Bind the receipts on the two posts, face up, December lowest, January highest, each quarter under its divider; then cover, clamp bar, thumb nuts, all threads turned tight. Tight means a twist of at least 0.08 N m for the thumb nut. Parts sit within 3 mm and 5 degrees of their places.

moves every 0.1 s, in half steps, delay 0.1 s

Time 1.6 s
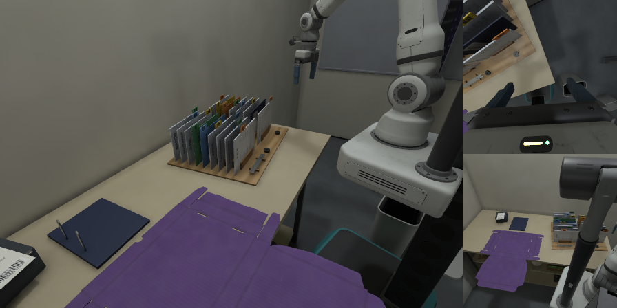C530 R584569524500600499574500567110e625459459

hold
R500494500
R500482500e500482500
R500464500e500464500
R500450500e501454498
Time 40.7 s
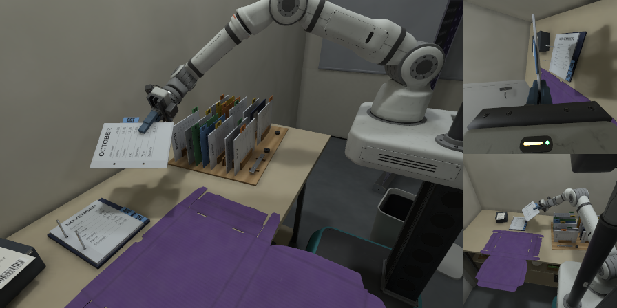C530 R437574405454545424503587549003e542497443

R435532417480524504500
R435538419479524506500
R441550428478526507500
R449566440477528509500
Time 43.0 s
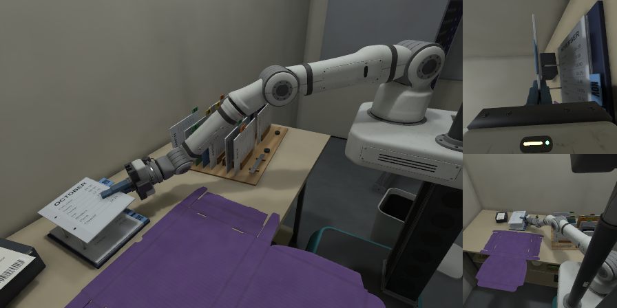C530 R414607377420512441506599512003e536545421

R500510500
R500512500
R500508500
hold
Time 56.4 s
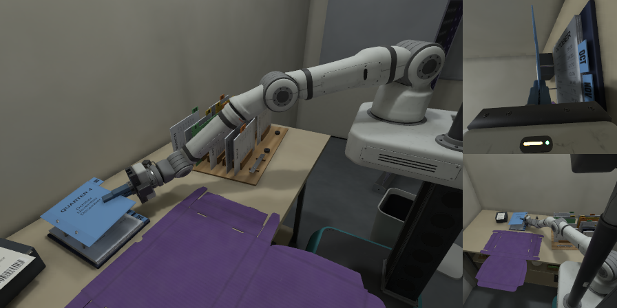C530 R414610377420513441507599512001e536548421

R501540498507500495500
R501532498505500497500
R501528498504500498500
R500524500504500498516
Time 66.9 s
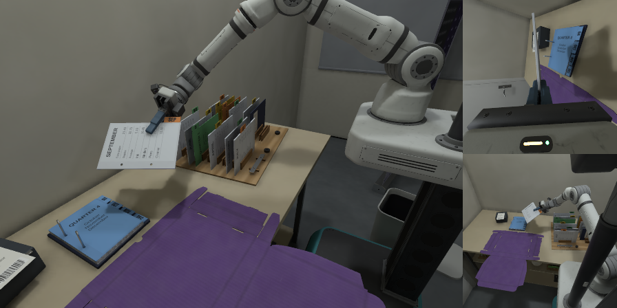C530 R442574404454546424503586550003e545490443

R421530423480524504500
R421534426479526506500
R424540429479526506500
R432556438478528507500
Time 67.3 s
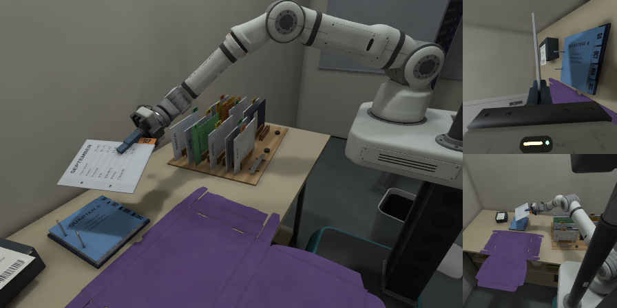C530 R427580387441534427509593536003e539505433

R441572449478530510500
R455586466478528510500
R470588482481526510500
R484574497485520508500
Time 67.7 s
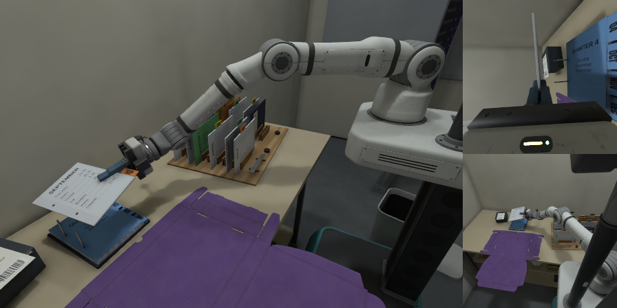C530 R416595377427520435509598520003e535527424

R493554502491516508500
R497530503
R500516503497504503500
hold
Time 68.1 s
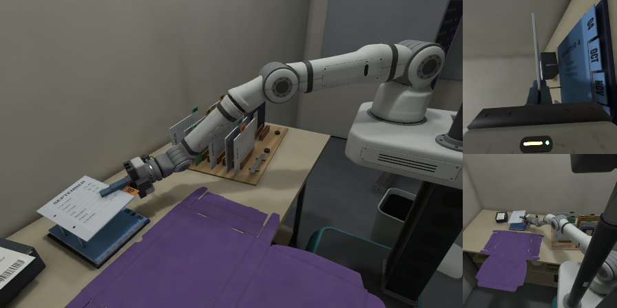C530 R414605376420513441507599513003e535542421

R500502503
hold
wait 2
R501502498
R503504497
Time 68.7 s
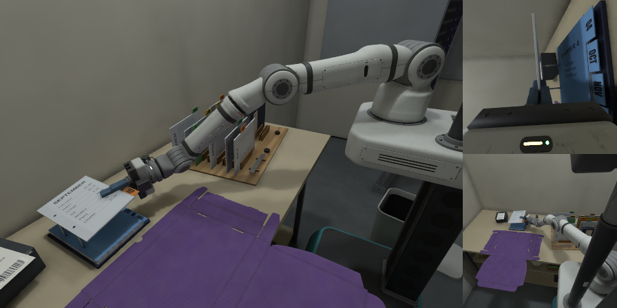C530 R414606376420512441506599512003e536543421

R504506498
R503508500
R500510500
R500510500
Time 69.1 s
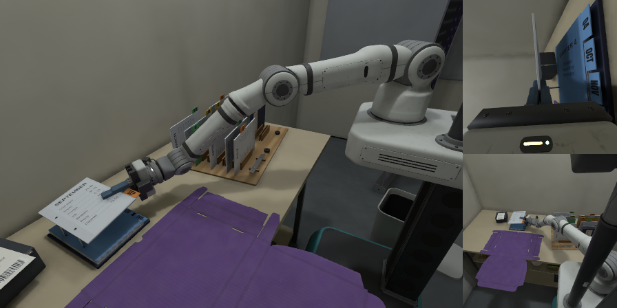C530 R415607376420513441506599512003e536544421

R500510500
R500510500
R500508500
hold
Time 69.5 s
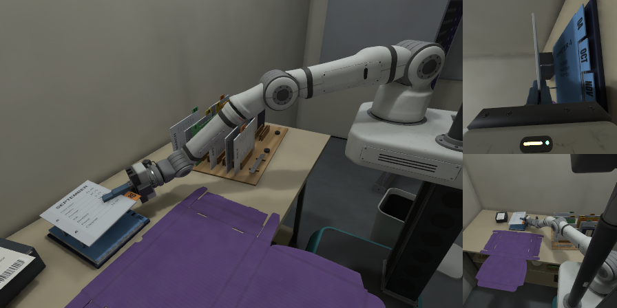C530 R414610376420513441506599512003e536547421

hold
hold
R500514500501502498500
R501530498505502497500
R501538498507500495500
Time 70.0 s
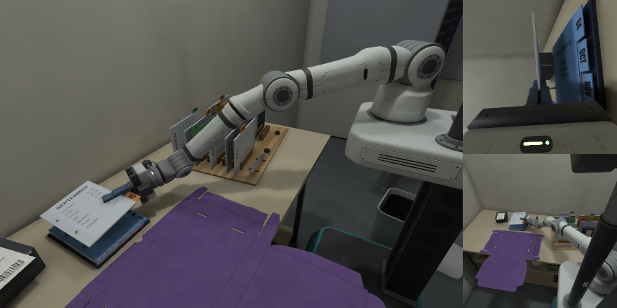C530 R414611376420513442507599513003e536549421

R500530500505500497500
R500526500504500498500
R500522500504500498514
R500514500
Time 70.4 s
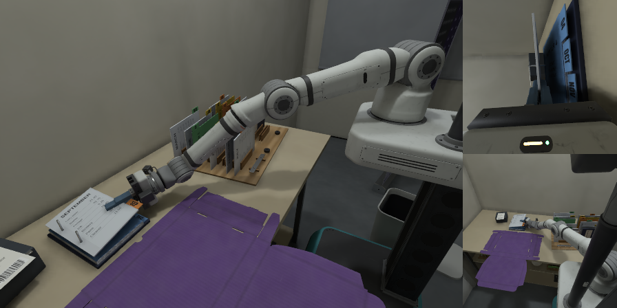C530 R414618376420517442509598517003e537555421

hold
hold
R506500502
R529500509
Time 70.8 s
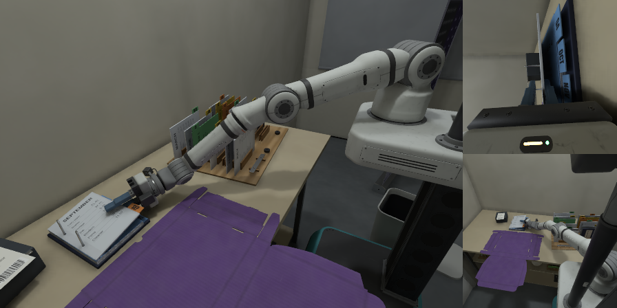C530 R414619376420518442510598518017e538557421

R555500519
R581498528
R596498533
R581494528
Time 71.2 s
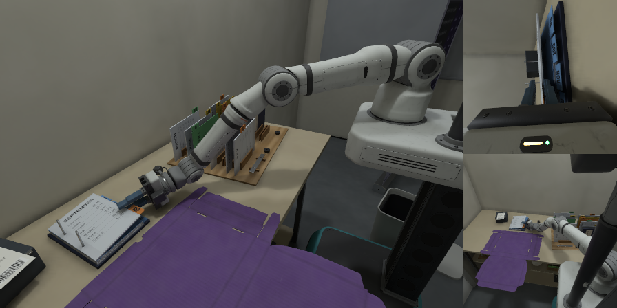C530 R424620379420518442510598518018e535542422

R555490519
R529472507507492501500
R513446501516486503500
R504420498523478507500
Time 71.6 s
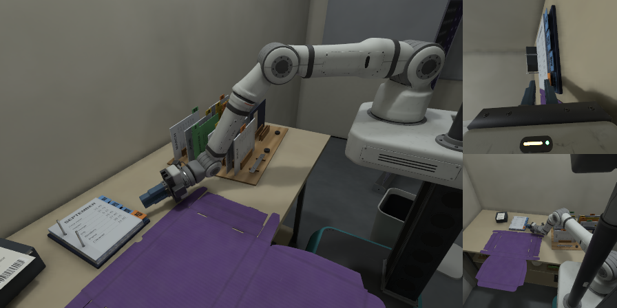C530 R437617384421519442509598520017e535528424

R503408497526476510500
R504404498527474508500
R507406504527474508500
R513414525527474508500
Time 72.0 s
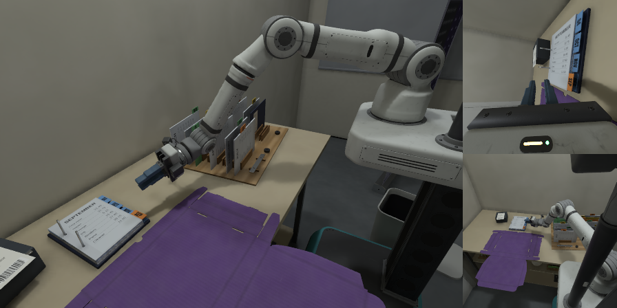C530 R438599383430526434499593537017e537511427

R520430550525474508500
R528448575523476507500
R535464594522478506500
R537474601520480507500
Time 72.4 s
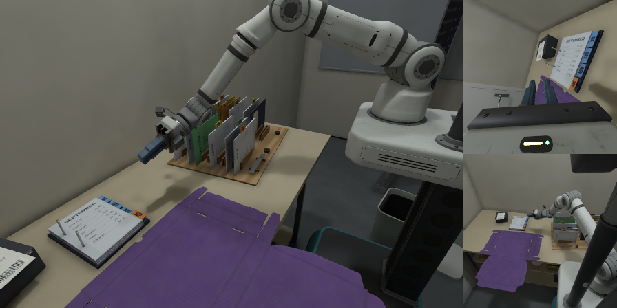C530 R442584393440534427485584552017e542497435

R537478604520480507500
R537482604522480506500
R537482607522480506500
R538486605520480507500
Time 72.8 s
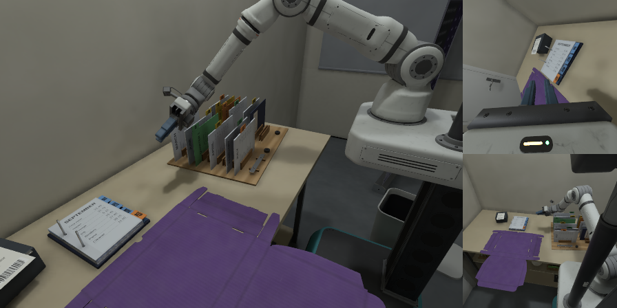C530 R449579414449543425473575561017e546490448

R537488607520480507500
R537490607522478506500
R537492607522478506500
R539494608523478507500
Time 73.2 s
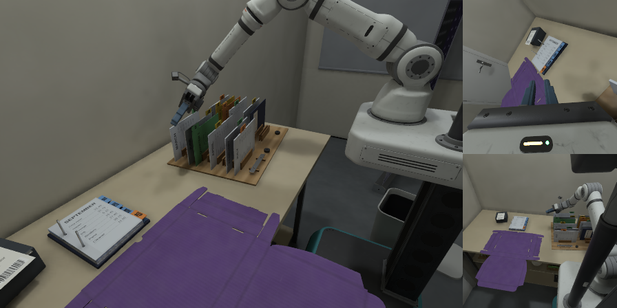C530 R457577436457551426460563566017e550486459

R539494608523480507500
R537496607523480507500
R537498607523478507500
R537500607523478507500
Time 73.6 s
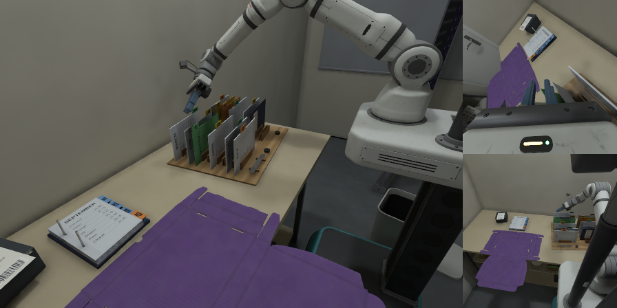C530 R464575458465561429447550569017e554486470

R537500609523478507500
R539502608523478507500
R539504608523478507500
R536506608523478507500
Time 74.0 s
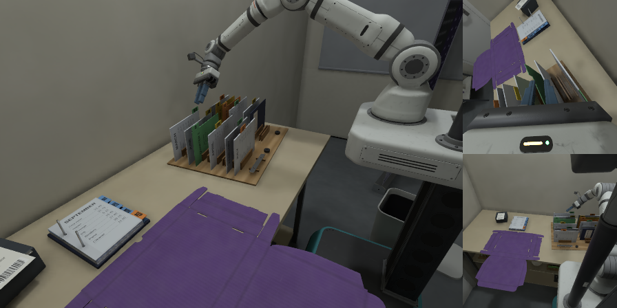C530 R472575481473571435434535566017e558488479

R536506608524478505500
R536508608524478505500
R537508609523478507500
R537510609523478507500
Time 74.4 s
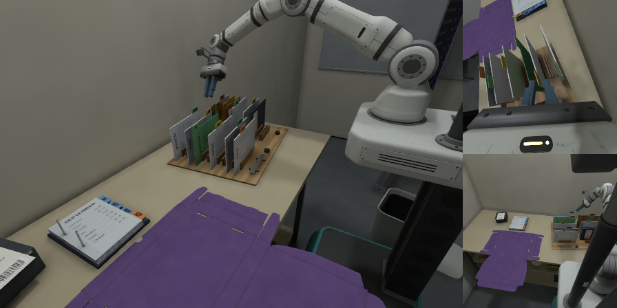C530 R479577504479580443422521559017e561492487

R537512609525480508500
R534512604523480507500
R532514597522480506500
R524520576519482506500
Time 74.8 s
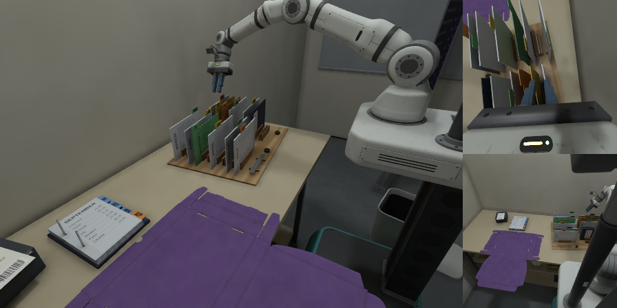C530 R486579526482587454413508549017e564499496

R516526551514488505500
R509520526509494502500
R504508511
hold
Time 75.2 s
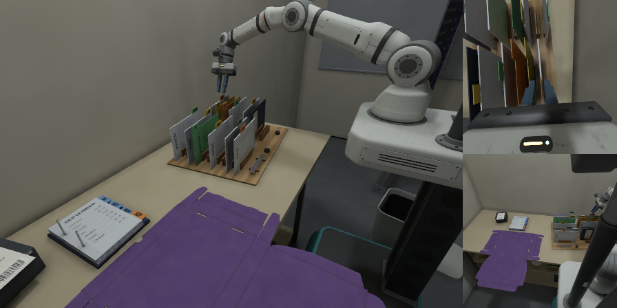C530 R490584538483590461409501541017e565504500

hold
R498526499
R497552500
R497570500
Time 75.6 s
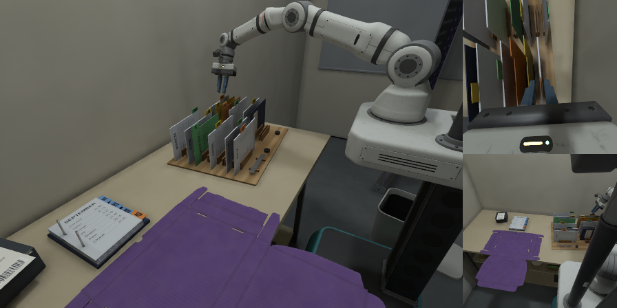C530 R490585539483591461409500541017e565505500

R497566500
R500556500
R500542500
R500522500
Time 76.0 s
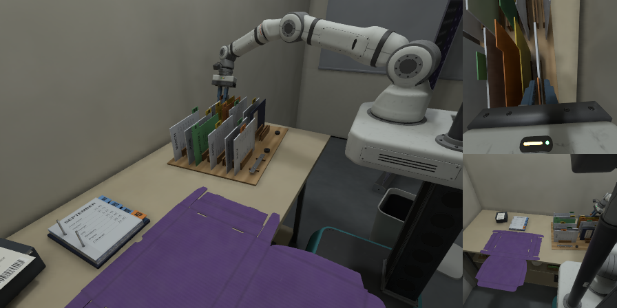C530 R489599539483591461409501541017e563514502

R500508500
hold
R502500501500500500483
hold
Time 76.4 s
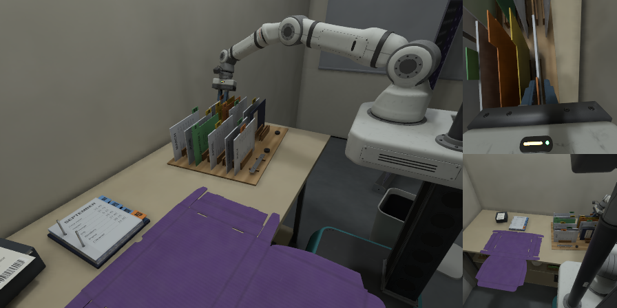C530 R489602539483591461409500541017e563516502

hold
R501498498
R500492497
R500466500
